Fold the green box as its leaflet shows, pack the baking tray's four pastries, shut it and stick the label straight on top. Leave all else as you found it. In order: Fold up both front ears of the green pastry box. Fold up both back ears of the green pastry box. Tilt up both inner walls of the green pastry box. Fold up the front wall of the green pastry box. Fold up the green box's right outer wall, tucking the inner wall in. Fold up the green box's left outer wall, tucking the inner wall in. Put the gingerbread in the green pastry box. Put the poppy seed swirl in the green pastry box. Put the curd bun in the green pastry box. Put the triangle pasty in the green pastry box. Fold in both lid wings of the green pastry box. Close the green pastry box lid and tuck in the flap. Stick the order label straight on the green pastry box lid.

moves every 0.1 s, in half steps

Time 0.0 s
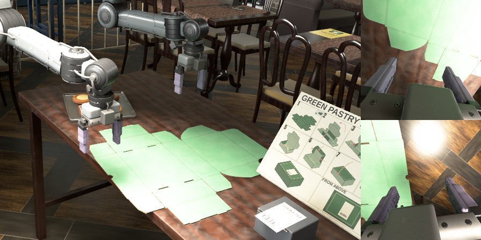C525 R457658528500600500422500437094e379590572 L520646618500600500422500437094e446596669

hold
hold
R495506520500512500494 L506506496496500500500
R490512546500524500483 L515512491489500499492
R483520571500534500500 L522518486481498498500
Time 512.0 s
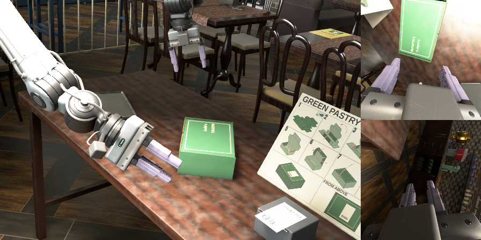C525 R508619438588541474545412514026e398536475 L518618596527596497404527508080e465567665

hold
B500500504
B500500516
B500500533
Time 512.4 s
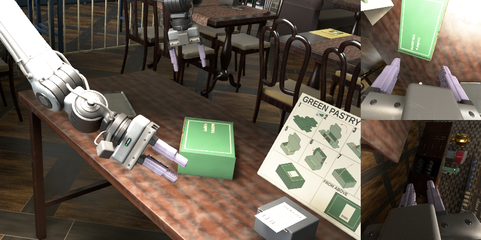C525 R513619441588541477545412515026e401535475 L518618599527596498404527505080e463567666

B500500548
B499499558
B499499563
B499500563
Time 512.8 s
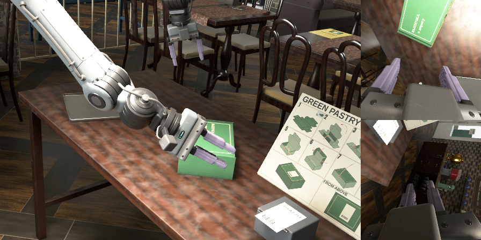C525 R540619460591541493541412523026e422536472 L517618616527596503405527488080e451567672

B500500558
B500500547
B500499532
B499500516
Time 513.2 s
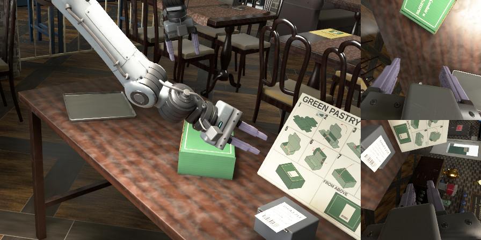C525 R557619477591541505538412528026e441536474 L514618628527596506407527475080e440567675

hold
hold
hold
hold
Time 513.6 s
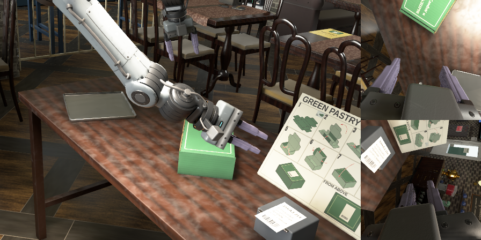C525 R557619477591541505538412528026e442535474 L514618628527596507407527475080e439567676

hold
R500502500
R500508500e500508500 L500508500e500508500
R500518500e500518500 L500518500e500518500
R500528500e498528499 L500528500e499530497
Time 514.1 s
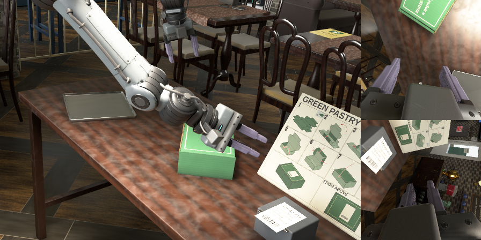C525 R557622477591541505538412528026e442538474 L514621628527596507407527475080e440569676

R500538500e500538500 L500538500e501536503
R500548500e501544503 L500548500e509536515
R500550500e503546503 L500550500e510536518
R500546500e501544503 L500546500e504538511
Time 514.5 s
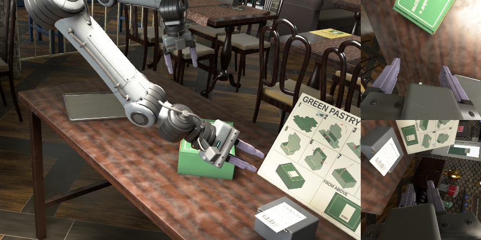C525 R557633477591541505538412528026e442547475 L514631629527596507407527475080e441577678

R500540500e499542502 L500542500e501540503
R500538500e498540499 L500540500e500540500
R500540500e500540500 L500540500e500540500
R500538500e501538498 L500538500e497542497
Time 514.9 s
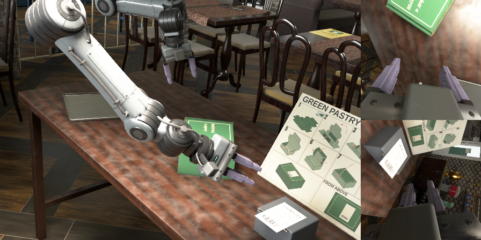C525 R557642477591541505538412528026e442557475 L514641629527596507407527475080e441586679

R500540500e500538500 L500538500e499542497
R500540500e500540500 L499540497e502540501
R499540502e500540500 L500542500e501540503
R500540500e500540500 L500540500e500540500
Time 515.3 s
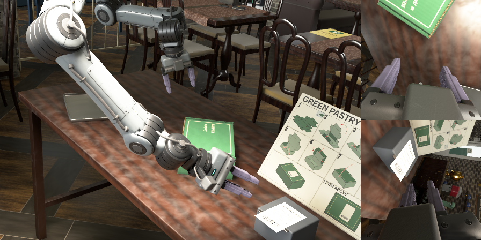C525 R557651477591541505538412528026e442566475 L514650629527596507407527475080e441595679

R500540500e500540500 L500538500e499540497
R500538500e498538499 L500538500e497540497
R500538500e498538499 L500538500e499542497
R500540500e500538500 L500538500e499542497
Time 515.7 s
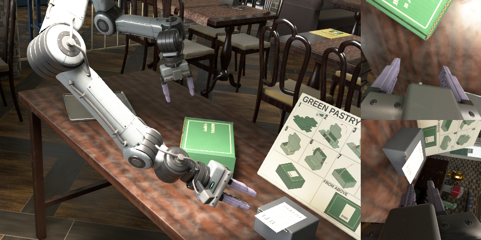C525 R557660477591541505538412528026e442575475 L514658628527596507407527475080e441604679

R500538500e500538500 L500540500e500540500
R500536500e499536497 L500538500e497542497
R500530500e498532495 L500530500e490546482
R500520500e498522495 L500518500e489536480
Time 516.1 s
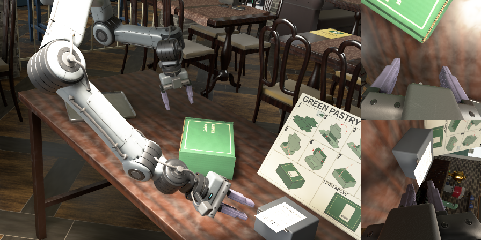C525 R557667477591541505538412528026e442583474 L514666629527596507407527475080e440613677

R499508497e499510497 L500508500e495516491
hold
hold
hold
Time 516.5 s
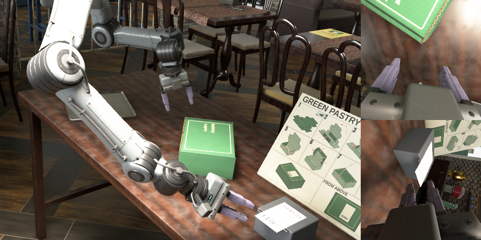C525 R557668477591541505538412528026e441584474 L514666628527596507407527475080e439615675

hold
R520510500
R542518499
R550522501
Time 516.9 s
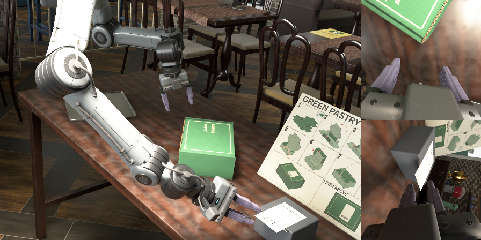C525 R563670476591540505538412528026e445587476 L514666629527596507407527475080e439615675

R548522500
R539520502
R530512503500500500496
R514502502
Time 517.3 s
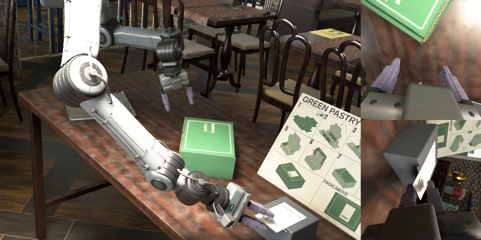C525 R571674477591540506537412528026e453592481 L514666629527596507407527475080e439615675

R504494500500500500492
R499490497
R500490500
hold
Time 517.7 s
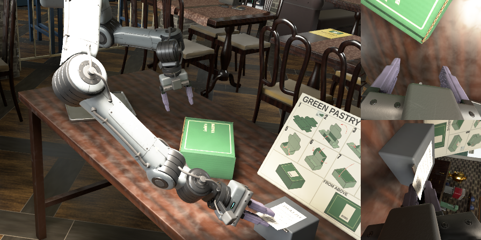C525 R571672477591540506537412528018e453591480 L514666628527596507407527475080e439615675

hold
R500500500499500502482
hold
hold
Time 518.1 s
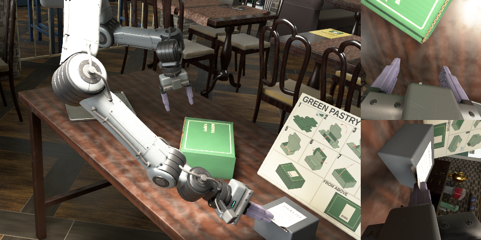C525 R571671477591541506538412528000e453591479 L514666629527596507407527475080e439615675

R498502499500500500500
hold
hold
R498486499
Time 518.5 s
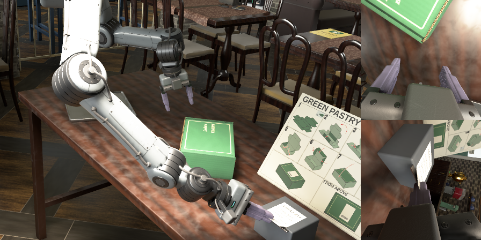C525 R571671477591541506538412528000e452591480 L514666629527596507407527475080e439615675

R498470499
R499458497
R497454497
R500446500
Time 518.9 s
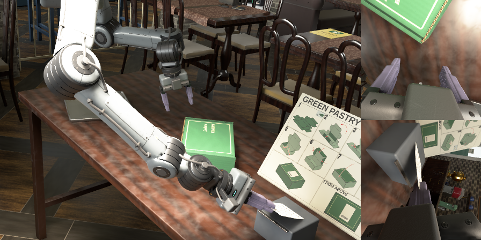C525 R571662477591541505538412528000e450585474 L514666628527596507407527475080e439615675

R502438501
R502442501
R500450500
R499472502 L500500500
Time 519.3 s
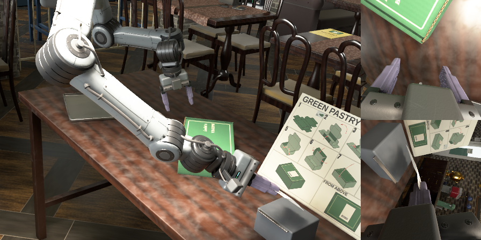C525 R571649477591541505538412528000e448575468 L514666628527596507407527475080e439615675

R502492501
hold
R500500500
R498500499500502500500
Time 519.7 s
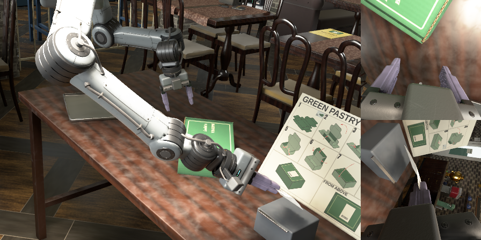C525 R571649477591541505538412528000e448574468 L514666628527596507407527475080e439615675

R498498499499512502500
R498498499500524504500
R496498498498536508500
R493496497498544510500
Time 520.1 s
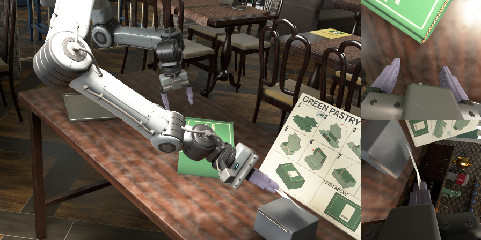C525 R570649476588545485547414520000e446577469 L514666628527596507407527475080e439615675

R492494498498548510500
R492494498498548510500
R489494499499548511500
R490494498499548511500
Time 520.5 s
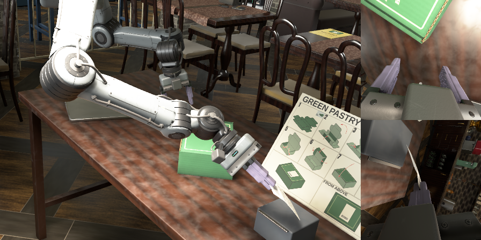C525 R568647476573551455558418501000e447587476 L514666628527596507407527475080e439615675

R487496499497548512500
R487494500497546512500
R488494501498540510500
R492496498499530506500
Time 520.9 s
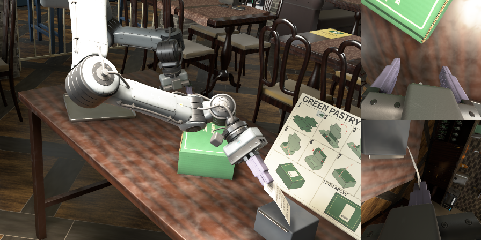C525 R566646477551555434561423482000e459592482 L514666629527596507407527475080e439615675

R495498496498516504500
R497500497499506502500
hold
R500500500
B500501500
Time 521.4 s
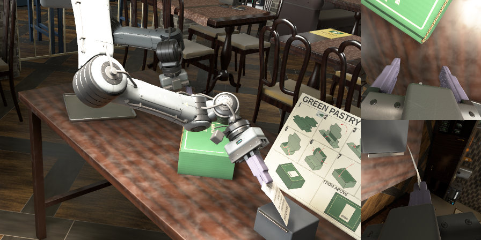C525 R565646476547556432561424480000e463592483 L514666628527596507407527475080e439615675

B497507503
B491520508
B485533514
B480544518
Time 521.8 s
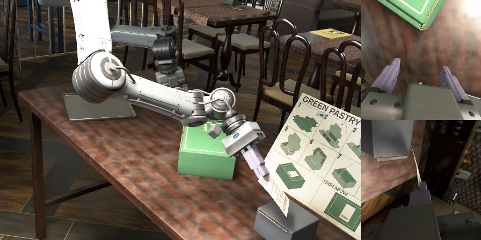C525 R563645486549556433562423481000e461592490 L508666637526596507408527473080e432615683

B477550520
B476551521
B478548520
B481542518
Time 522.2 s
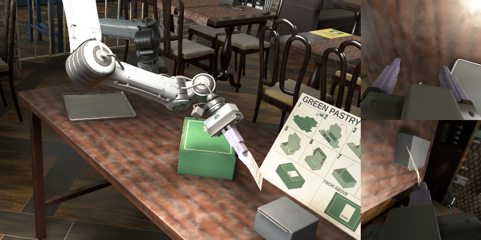C525 R554646515553556436563424485000e452592512 L489666662526596509409527467080e412615702

B486532513
B491519508
B497508503
B498509504
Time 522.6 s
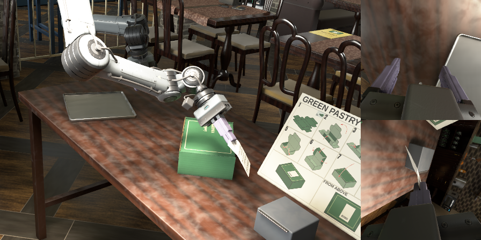C525 R549646528555556438563424487000e448592522 L481666673526596510410527465080e402615711

B495522509
B491537514
B488548518
B486554521
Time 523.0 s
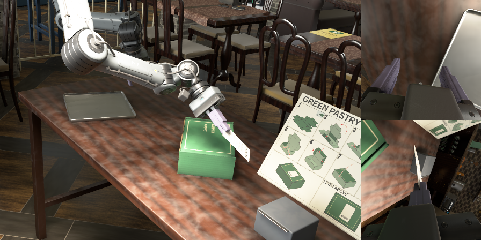C525 R546646546557556440564424489000e444592536 L471666688525596511412527461080e391615723

B485555521
B486551520
B489543517
B492531513
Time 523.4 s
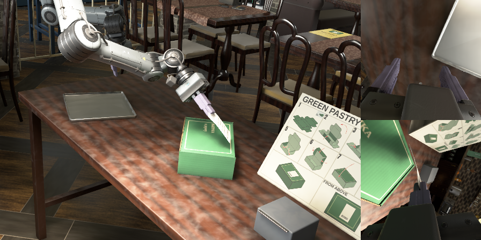C525 R537646575561556444564424493000e436592559 L453666713524596512414527456080e371615742

B496517507
hold
hold
hold
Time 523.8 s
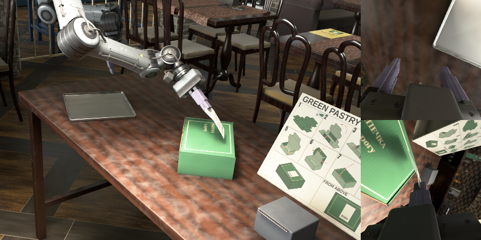C525 R536646580561556444564423494000e435592563 L451666716525596512415527455080e368615746

hold
hold
hold
hold
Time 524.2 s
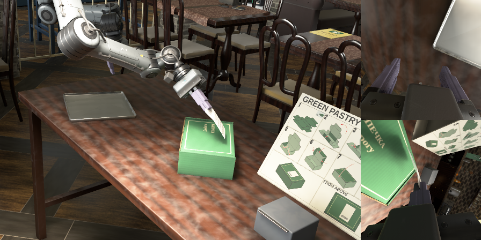C525 R536646580561556444564424494000e435592563 L451666716524596512415527455080e368615745

R501518507500498500500
R500536513500496500500
R499534513
R498526508
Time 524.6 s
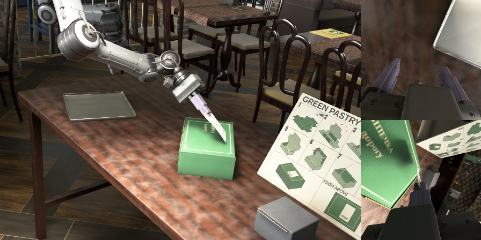C525 R536652582562556445564424495000e435594565 L451666717524596513415527455080e368615745

R490524502500500496500
R479526502500500491500
R473532501501500489500
R475536502499500488500
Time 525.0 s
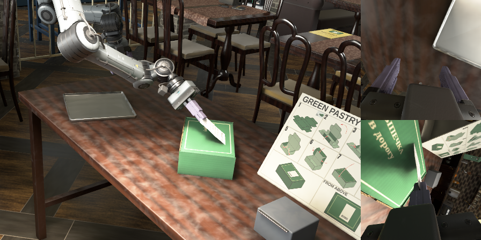C525 R532658582565552445560420495000e434595567 L451666716524596512415527455080e368615745

R479538502499500488500
R484534501499500488500
R488528501500500491500
R493524501501500494500
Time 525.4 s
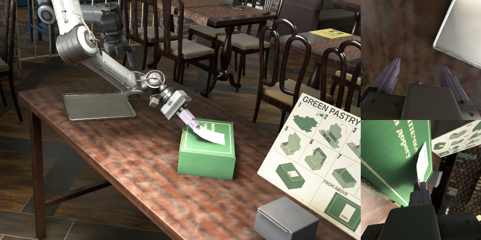C525 R528665583570546445553415496000e432599570 L451666717524596512415527455080e368615745

R497522501500500496500
R497520501500500496513
R500508500500500496500
R503500499
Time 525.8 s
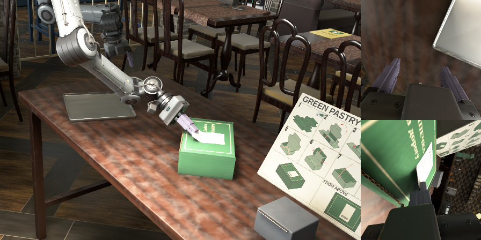C525 R527669583571544445550413496000e432601573 L451666717524596512415527455080e368615745

R503498499
R503498499
hold
hold
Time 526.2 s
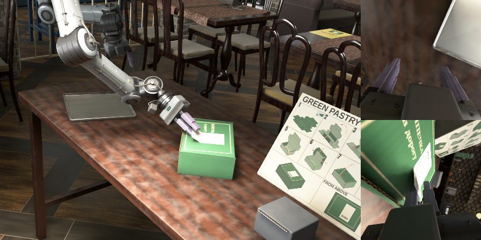C525 R528668583571543445550413496013e432601573 L451666717524596512415527455080e368615745

hold
hold
R484492501
R469482501499500502500
R464478501499500506500
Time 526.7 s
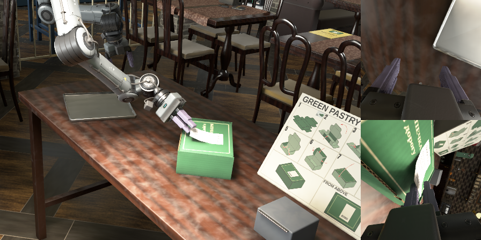C525 R523666583571544445551414496013e431600571 L451666716524596512415527455080e368615745

R471478500500500513500
R493486497503500528500
R510496493502500543500
R518496490502500549500
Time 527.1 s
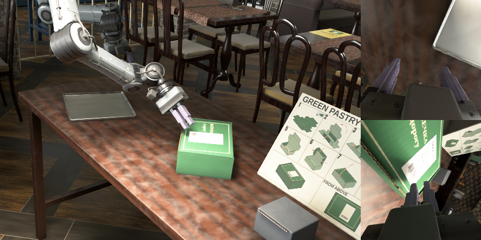C525 R523664582557561446571429495013e430596564 L451666716524596512415527455080e368615745

R515496491503500552500
R512498492504500553500
R515498491503500550494
R519504491503500541500
